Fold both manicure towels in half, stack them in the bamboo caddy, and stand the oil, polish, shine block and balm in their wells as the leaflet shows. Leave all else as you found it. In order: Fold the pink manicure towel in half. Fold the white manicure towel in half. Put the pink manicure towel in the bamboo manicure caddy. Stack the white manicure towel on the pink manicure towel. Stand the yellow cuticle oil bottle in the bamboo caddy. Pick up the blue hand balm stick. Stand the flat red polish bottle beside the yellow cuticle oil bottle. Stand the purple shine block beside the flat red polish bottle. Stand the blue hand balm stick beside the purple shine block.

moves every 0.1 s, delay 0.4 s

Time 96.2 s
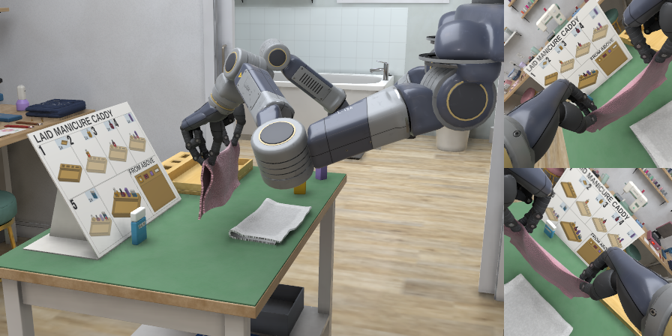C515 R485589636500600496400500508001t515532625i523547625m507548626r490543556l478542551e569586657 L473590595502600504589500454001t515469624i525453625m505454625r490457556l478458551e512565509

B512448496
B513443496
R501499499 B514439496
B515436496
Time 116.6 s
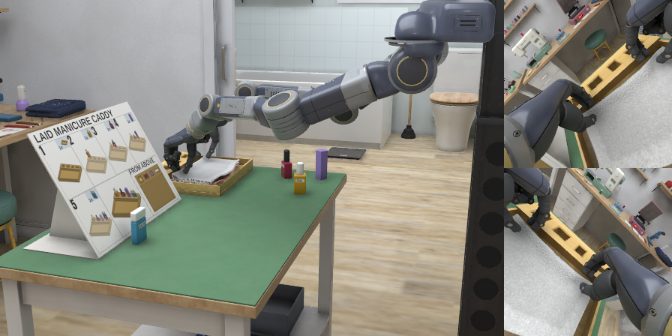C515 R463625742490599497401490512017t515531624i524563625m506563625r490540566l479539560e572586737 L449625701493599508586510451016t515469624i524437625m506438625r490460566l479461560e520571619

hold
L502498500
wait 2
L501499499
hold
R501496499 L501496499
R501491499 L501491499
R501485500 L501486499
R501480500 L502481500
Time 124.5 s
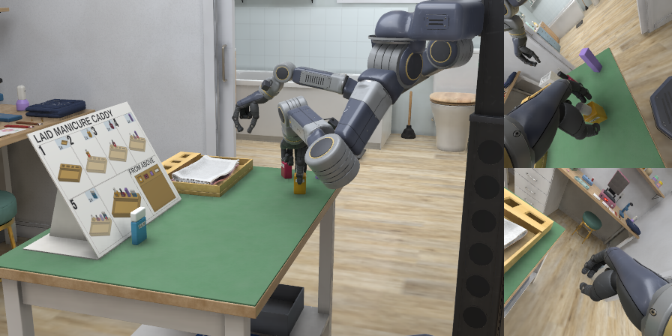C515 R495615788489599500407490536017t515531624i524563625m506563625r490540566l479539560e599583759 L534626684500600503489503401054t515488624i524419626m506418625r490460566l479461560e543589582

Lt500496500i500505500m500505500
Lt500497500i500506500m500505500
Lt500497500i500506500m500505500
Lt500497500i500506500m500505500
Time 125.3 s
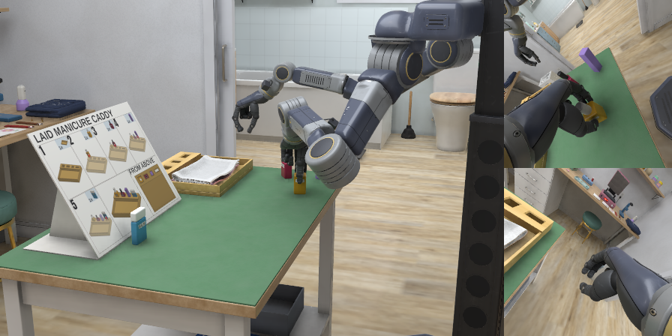C515 R495615788489599500407490536017t515531624i524563625m506563625r490540566l479539560e599583759 L534626684500600503488503401034t515479624i524431626m506429625r490460566l479461560e543589582

Lt501489498i499505499m500502499r500500498l500500498
Lt501483497i499507499m500504498r500500497
Li499507498m500505498r500500497l501500497
Li499509498m500507498r500500497
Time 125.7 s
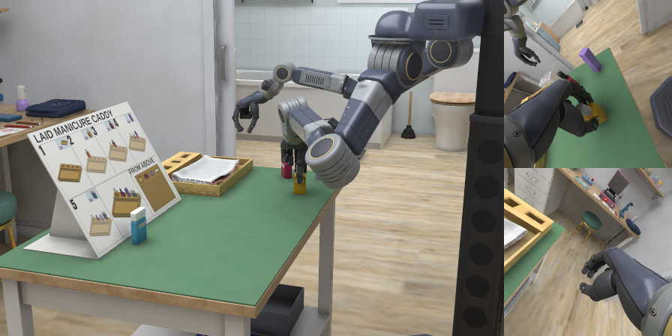C515 R495615788489599500407490536017t515531624i524563625m506563625r490540566l479539560e599583759 L534626684500600503488503401032t515480624i524433625m506433625r490460566l479461560e543589582

Lr500500497l501500498
Lr500500497l500500498
hold
Lr500500497l500500498
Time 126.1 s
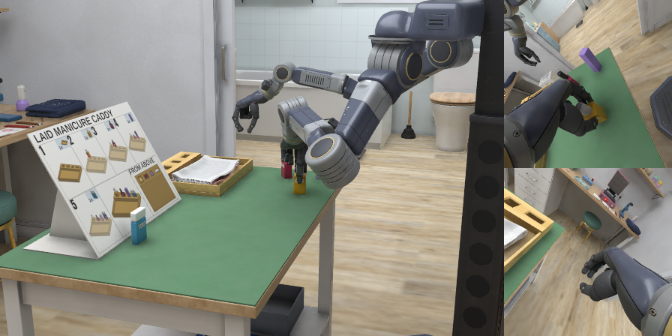C515 R495615788489599500407490536017t515531624i524563625m506563625r490540566l479539560e599583759 L534626683500600503488503401029t515477624i524433626m506432625r490460563l479461557e543589582

L501499500
L500495500500499500500r500499498l500499498
L497490501500498500500
L489484502500496500500
L480478503500493500500t502485497r499499499l500499499e486491504
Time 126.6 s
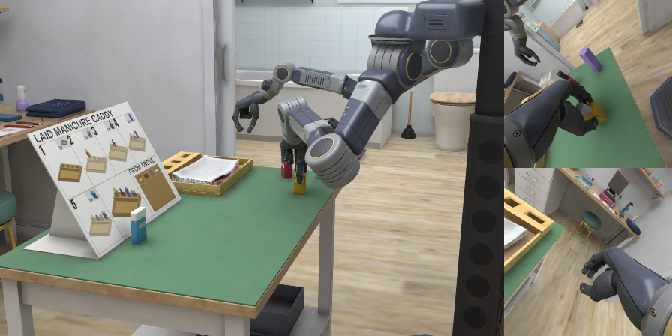C515 R495615788489599500407490536017t515531624i524563625m506563625r490540566l479539560e599583759 L534626684500600503488503401029t515478624i524434626m506433625r490460559l479460554e543589582

L471475505500488500500e482488507
L462474506500485501500e480488509
L457476507500483501500r500499499l500499499e480488511
L455479508501483500500e480488513
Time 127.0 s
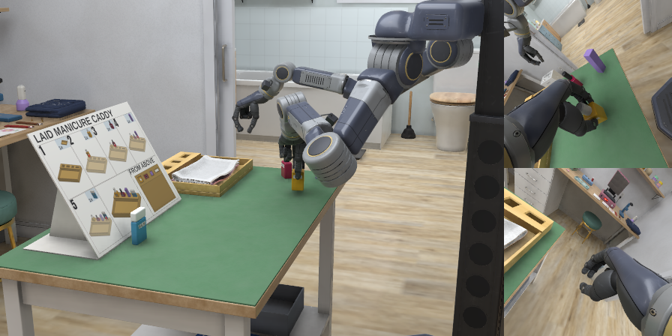C515 R495615788489599500407490536017t515531624i524563625m506563625r490540566l479539560e599582759 L530621684500600503493503400029t515478624i524434626m507433625r491460558l479459552e539586583

L454485508501483500500e482489514
L454490507500482500500r500498499e484491515
L454495507500482501500e485491516
L454498508500482501500e486493517
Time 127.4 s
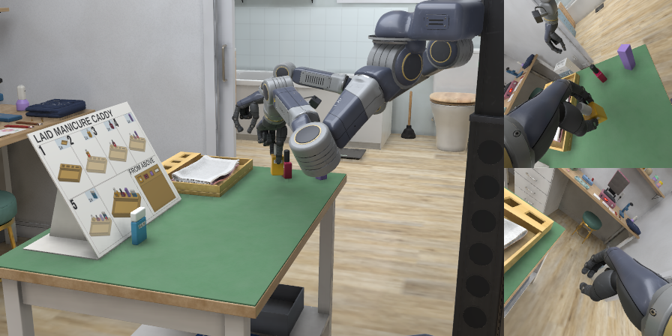C515 R495615788489599500407490536017t515531624i524563625m506563625r490540566l479539560e599583759 L513610687500600503516503401029t515478624i524434626m507433625r490458556l478458551e530581588

L453499508500482501500e486492519
L453499507500482501500e486491520
L453499507500482501500e486491522
L454499508500481501500e486491525
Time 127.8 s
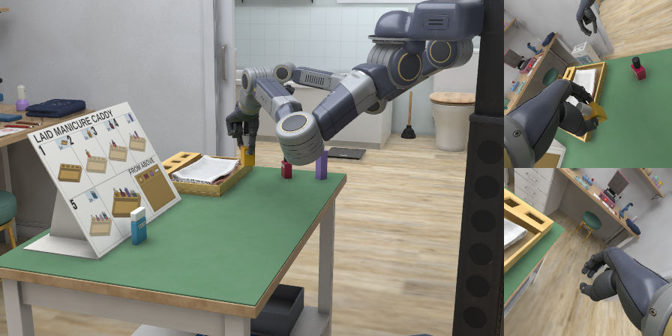C515 R495615788489599500407490536017t515531624i524563625m506563625r490540566l479539560e599583759 L492607691499600503542503409029t515478624i524434626m507433625r490457555l478458551e524577595

L454499508500481501500e486489527
L453500507500482501500e487488529
L453499507500482501500e488486532
L454499507500482501500e489485536
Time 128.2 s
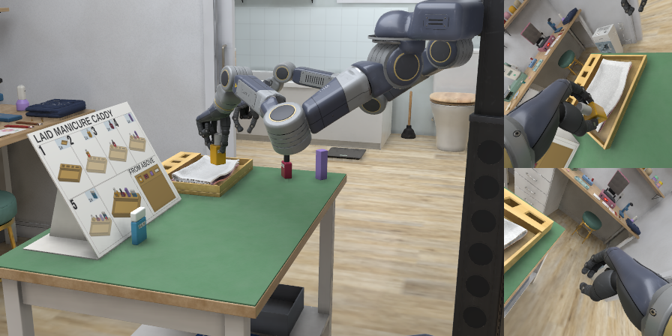C515 R495615788489599500407490536017t515531624i524563625m506563625r490540566l479539560e599583759 L471607695499600502565503424029t515478624i524434626m507433625r490457555l478458551e518573604

L455501507500483501500e491485539
L458504507500484501500e494487542
L466508505499487501500e498489539
L476511503499490501500e500492533
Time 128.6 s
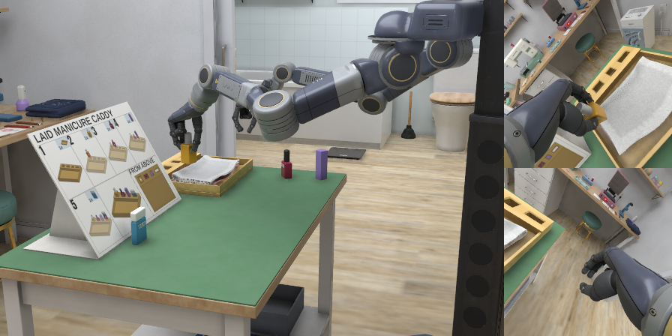C515 R495614788489599500407490536017t515531624i524563625m506563625r490540566l479539560e599583759 L450607698498600502584502445029t515478624i524434626m507433625r490457555l478458551e513567618

L487511501500494502500e501497520
L495510500
L499506499500499501500
hold
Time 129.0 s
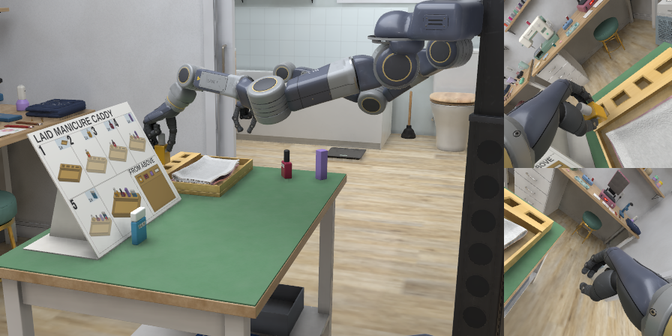C515 R495615788489599500407490536017t515531624i524563625m506563625r490540566l479539560e599583759 L433610702498600501593502464029t515478624i524434626m507433625r490457555l478458551e511562634

hold
hold
L502499499
hold
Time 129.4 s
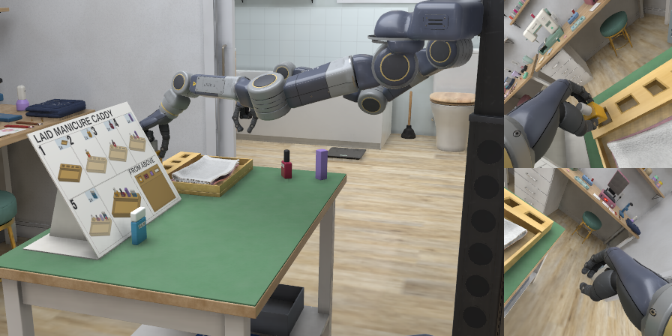C515 R495615788489599500407490536017t515531624i524563625m506563625r490540566l479539560e600583759 L430613702497600501595503469029t515478624i524434626m507433625r490457555l478458551e512562636

L502499499
L503500499500499501500
L504501499
L503503498501499501500
L502505498501499501500
L502507499
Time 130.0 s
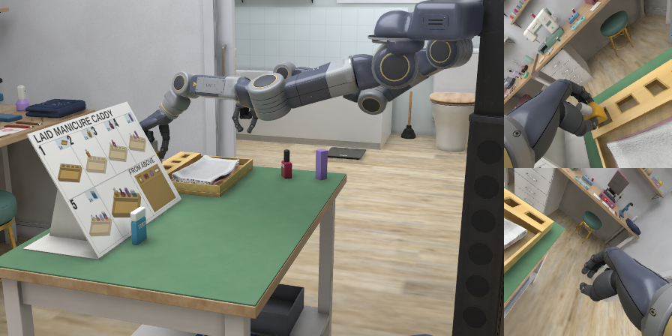C515 R495615788489599500407490536017t515531624i524563625m506563625r490540566l479539560e599583759 L430614702497600501595504469029t515478624i524434626m507433625r490457555l478458551e512563635

L502509500
L502512499
L502513499t503484497m499506498
L501511500
